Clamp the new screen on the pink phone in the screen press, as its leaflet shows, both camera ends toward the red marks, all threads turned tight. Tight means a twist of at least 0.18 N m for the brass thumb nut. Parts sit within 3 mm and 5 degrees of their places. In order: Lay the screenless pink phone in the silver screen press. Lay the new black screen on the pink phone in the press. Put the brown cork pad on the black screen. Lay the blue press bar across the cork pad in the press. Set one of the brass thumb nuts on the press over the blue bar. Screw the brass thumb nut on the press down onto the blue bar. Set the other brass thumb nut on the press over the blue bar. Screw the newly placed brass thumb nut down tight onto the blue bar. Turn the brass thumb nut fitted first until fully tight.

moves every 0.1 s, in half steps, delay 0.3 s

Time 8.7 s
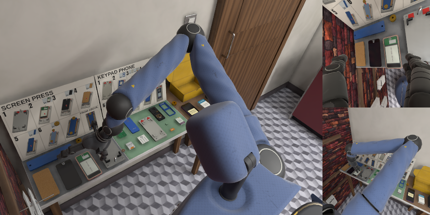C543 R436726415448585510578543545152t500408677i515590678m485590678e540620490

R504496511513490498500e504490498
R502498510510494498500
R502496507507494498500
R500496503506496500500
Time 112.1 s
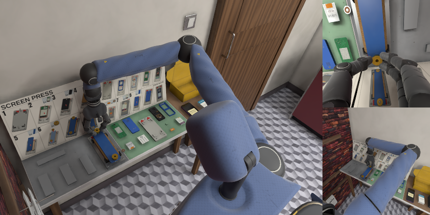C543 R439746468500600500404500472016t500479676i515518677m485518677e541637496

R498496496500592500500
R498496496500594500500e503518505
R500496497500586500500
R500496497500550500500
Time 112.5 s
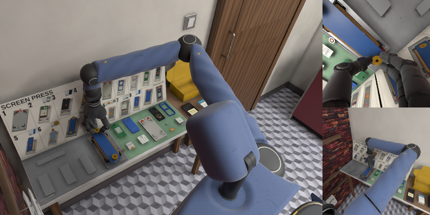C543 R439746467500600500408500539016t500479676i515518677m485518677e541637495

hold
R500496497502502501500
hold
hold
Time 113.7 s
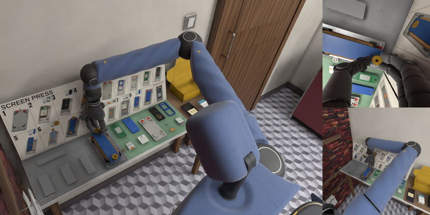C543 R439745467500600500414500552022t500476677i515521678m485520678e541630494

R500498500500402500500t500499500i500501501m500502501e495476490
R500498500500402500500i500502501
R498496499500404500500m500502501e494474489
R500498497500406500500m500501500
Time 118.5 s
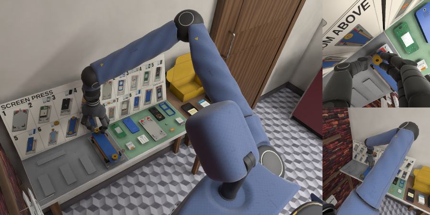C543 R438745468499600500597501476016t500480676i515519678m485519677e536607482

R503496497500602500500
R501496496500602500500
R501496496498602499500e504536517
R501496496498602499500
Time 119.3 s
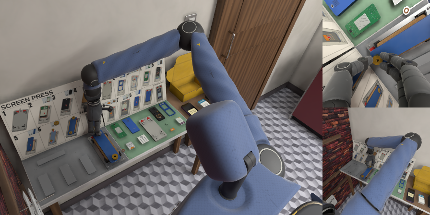C543 R439745468499600500482500402016t500480676i515519678m485519677e540622490

R500496494500600500500e504532511
R500496494500598500500
R498496496500598500500
R498496496500598500500e501530508
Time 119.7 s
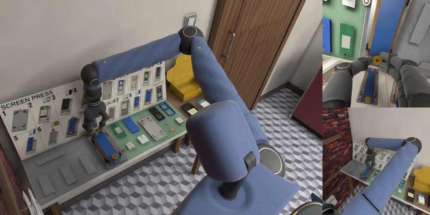C543 R439745468499600500420500440016t500480676i515519678m485519677e541628493

R497496495500598500500
R497496495500598500500e498526506
R497496497500598500500
R497496497502598501500
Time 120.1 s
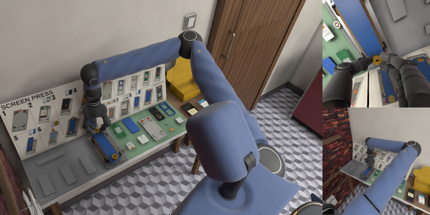C543 R439745467500600500400500508016t500480676i515519678m485519677e541633495

R497496497502576501500e503520505
R497496497500538500500
R498496499500510500500
hold
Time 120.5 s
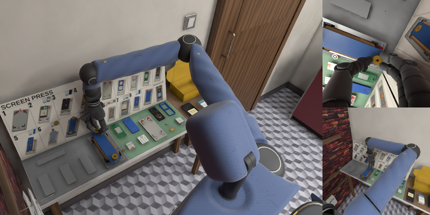C543 R439745467500600500429500570016t500480676i515519677m485519677e541638496

hold
Rt500507498i500495499m500495499e501490498
R498496499502490501500t500499500i500499500m500499500e500474494
R498496499502460501500t500498500i500502500m500502500e498462490
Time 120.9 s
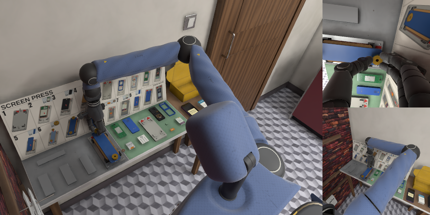C543 R439745467500600500436500577016t500480676i515519677m485519677e541638496

R500496500500428500500t500498500i500503500m500503500
R501496498500410500500t500497500i500504500m500504500e497476492
R501498498500404500500i500504500m500504500e497476492
R500498500500400500500t500498500
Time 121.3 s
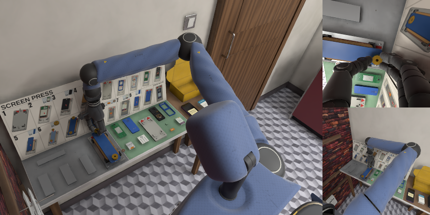C543 R439745467500600500423499563020t500477677i515520678m485520678e541631494

R500496500500400500500t500498500m500501500e495474490
R500496500500400500500i500501500
R498496499500400500500i500501500m500501500e495472488
R498498499500400500500
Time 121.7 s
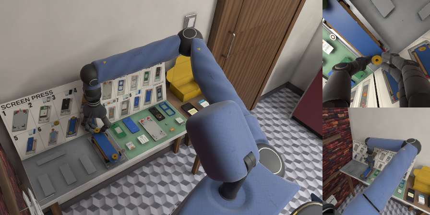C543 R439745467500600500400500497027t500474677i515524678m485525678e540626492

R498498499500404500500i500501500
R498496499500408500500
R500498497500408500500
R500498497500406500500
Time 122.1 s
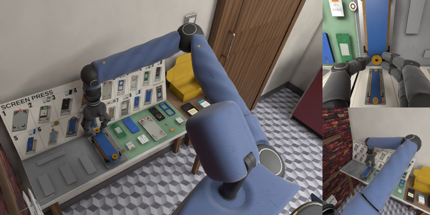C543 R439745468500600500427500431029t500473677i515525678m485525678e539620489

R497496497500402500500
R498496499500400500500e489474485
R497496497500400500500
R498496496500400500500e489466479
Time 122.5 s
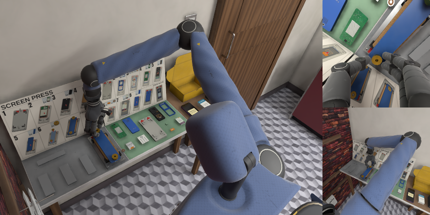C543 R439745468500600500487500401030t500473677i515525678m485526678e538615487

R498498496500400500500
R498496496500396500500
R498498496499396502500e487470478
R498498496499396502500
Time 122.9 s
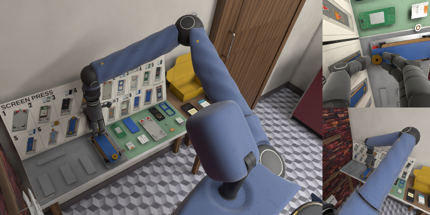C543 R438745468500600500558500418030t500473677i515525678m485526678e535608482

R498496496500396500500
R500496494500394500500e483468471
R501496496500394503500
R502498494500394503500
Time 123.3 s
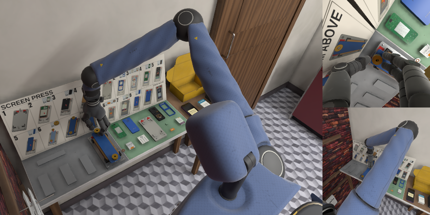C543 R438745467500600500598500481030t500473677i515525678m485526678e532601477

R502498494500396500500e481470467
R500498497500396500500
R500496497500394500500
R503496497500394500500e478470462
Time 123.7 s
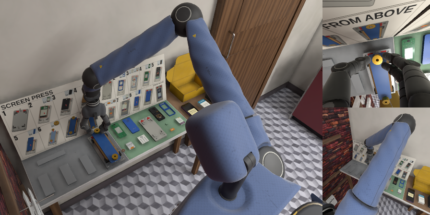C543 R438745467499600500583501555030t500473677i515525678m485526678e529593470

R503496497500394500500
R503496497500396500500t500506499i500495500m500496500
R503498497500400500500e489492485
R503498497499410502500t500506500i500495500m500496500e497502500
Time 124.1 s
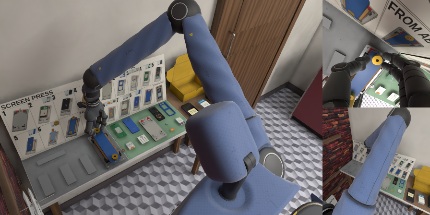C543 R438745467500600500521500598030t500473677i515525678m485526678e525585461

R503498500500444500500t500505500i500495500m500501500
R501498498500478500500t500502499i500498499m500499499e498508506
R498498496t500508497i500494498m500495499
Rt500513494i500490496m500490497
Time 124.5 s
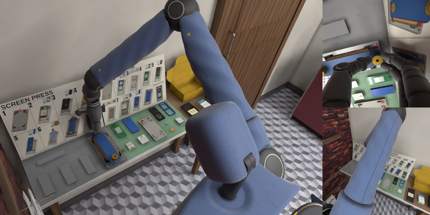C543 R439745467499600500454500589022t500478677i515522678m485522678e524583458

Rt500514494i500489496m500490497
Rt500514494i500489496m500491497
R500496497500524500500t500509497i500493498m500494499
R497496497500566500500e520542550
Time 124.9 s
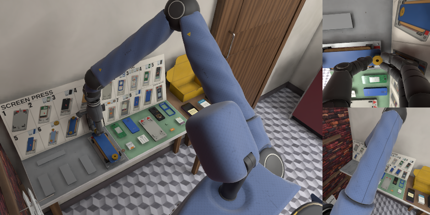C543 R439745467499600500450500587018t500479676i515520678m485520677e524584459

R497496497500594500500t500510497m500493498e535568578
R498498499500604500500t500511496i500491497m500492497
R497498497501606498500t500514495i500490497m500490497
R497496497501606498500m500491497
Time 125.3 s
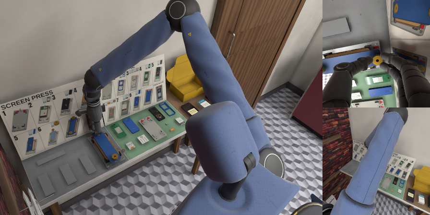C543 R438745467499600500479500598018t500480676i515520678m485521678e529590468

R497496497500606500500
R497496500500606500500
R497496500501606498500
R498496499501604498500e506538524
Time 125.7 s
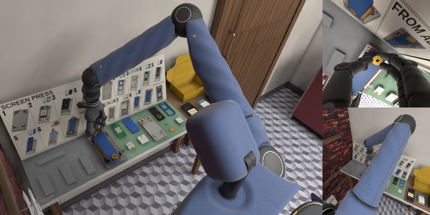C543 R438745467500600500553500585017t500480676i515520678m485520678e533600477

R498496499500606500500
R500496500500606500500
R500496500501606498500e506538521
R500496500501602498500
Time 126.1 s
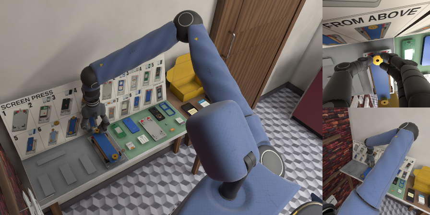C543 R438745467500600500597500523017t500480676i515520678m485520678e535608483

R501496498501600498500
R501496498500602500500e508536518
R501496498500602500500
R501496498500600500500
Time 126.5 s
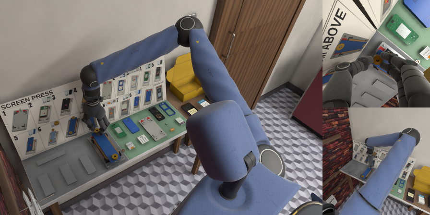C543 R438745468500600500586500449017t500481676i515520678m485521678e537615487

R500496497501600498500e504534514
R501496496501600498500
R501496496500602500500e505530512
R501496496500600500500
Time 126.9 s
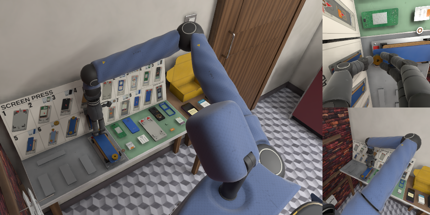C543 R438745468499600500529500404017t500481676i515520678m485521678e539622490

R501496496500600500500
R500496497500600500500
R498496496500600500500e501528508
R498496496501602498500
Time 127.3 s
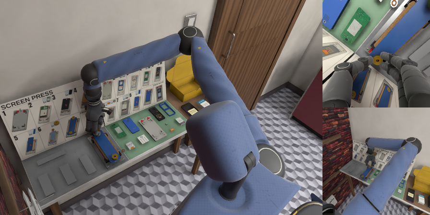C543 R439745468500600500457500410017t500480676i515520678m485520678e541628493

R498496496501602498500
R498496496502600501500e502528507
R498496496502600501500
R498496496500602500500
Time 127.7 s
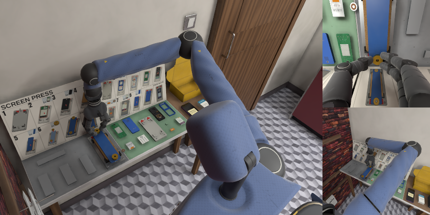C543 R439745468500600500407500462017t500480676i515520678m485520678e541634495

R497496497500598500500e499520504
R497496497500594500500e495488496
R497496497502588501500e498484496
R497496497502560501500
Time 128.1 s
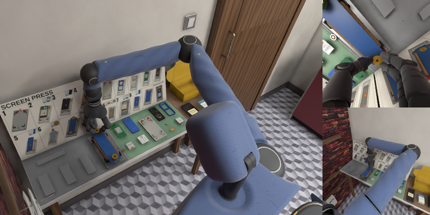C543 R439745467500600500406500534017t500480676i515519678m485520678e541639496

R498496499500526500500
hold
hold
R498496499502498501500t500508497i500494498m500494498e501490498
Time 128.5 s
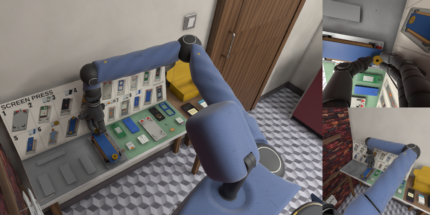C543 R439745467500600500435500576017t500480676i515519678m485520678e541637496

R498496499502490501500t500501500i500499500m500499500e498472493
R500496500500460500500t500499500i500501500m500501500e495458488
R500496500500428500500t500498500i500503500m500503500
R500496500500410500500t500497500i500504500m500504500e495472490
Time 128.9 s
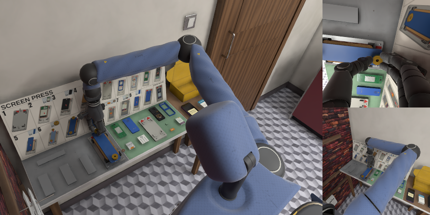C543 R439745467499600500436500576017t500480676i515519678m485520678e541635495

R500498500500402500500t500497500i500504500m500505500
R500498500500400500500t500497499e495476490
R500498500500400500500i500502500m500501500
R500496500500400500500e495472488
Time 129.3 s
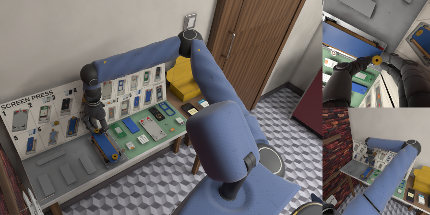C543 R439745467500600500406500534024t500476677i515523678m485523678e540627493

R500496500500400500500t500499500
R500498497500400500500
R498498499500406500500m500501501
R498498499500410500500
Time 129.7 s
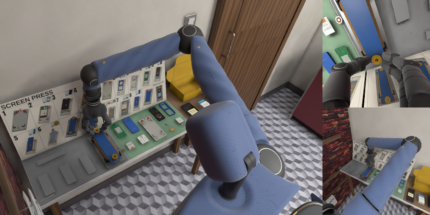C543 R439745468500600500408500462029t500474676i515525678m485525678e539621490

R498498499500408500500
R497496497499404502500
R498496499500402500500e492472485
R498496496502400501500
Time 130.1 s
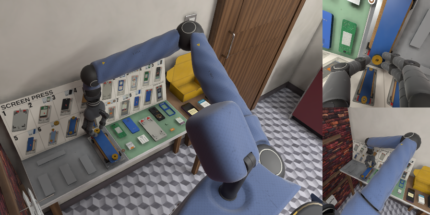C543 R439745468500600500454500411029t500473676i515525678m485526679e538617488

R498496496502400501500e487470481
R498498496500398500500
R497496497500396500500e486468477
R498498496500394500500
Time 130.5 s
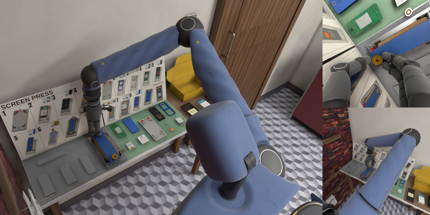C543 R438745468500600500524501403030t500473676i515525678m485526679e536610484

R498496496500396500500e486466474
R498496496500396500500
R500496494500396500500e484468473
R501498496499394502500
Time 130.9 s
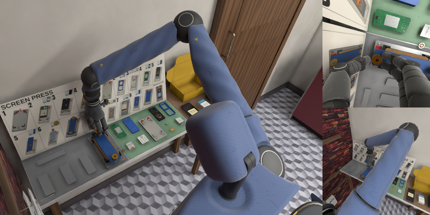C543 R438745468500600500585500447030t500473676i515525678m485526679e533603478

R501498496499394502500e484468470
R501498496500396500500
R501496496500396500500
R501496496500394500500e479472466
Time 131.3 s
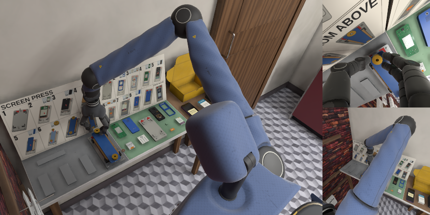C543 R438745467499600500598500521030t500473676i515525678m485526679e530595472

R503496497500394500500
R501498496500398500500
R501498498499402502500
R501498498499404502500t500504501i500495500m500494500e487488481
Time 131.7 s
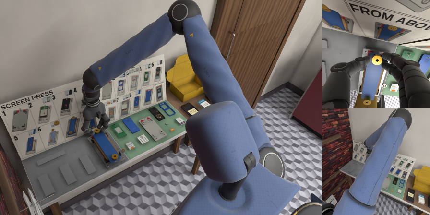C543 R438745467500600500555500583030t500473676i515525678m485526679e526588464

R503496497500404500500e494498495
R503496497500408500500t500505500i500495500m500494499e497504503
R501498498500438500500t500506500i500494500m500493500
Rt500501500i500494500m500499500
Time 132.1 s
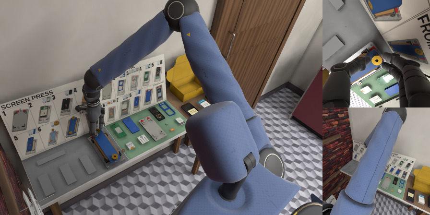C543 R438745467500600500486500599026t500475677i515523678m485524679e524584459

R500498497500496500500t500506498i500496499m500496499
Rt500512495i500493496m500492496
Rt500517493i500490495m500488495
hold
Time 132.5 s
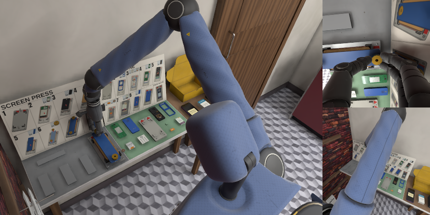C543 R439745467500600500452500588021t500477678i515519679m485521679e524583459

R500496497i500489496m500488496
R500496497500520500500
R497496497500560500500e522540548
R497496497500592500500e538570581
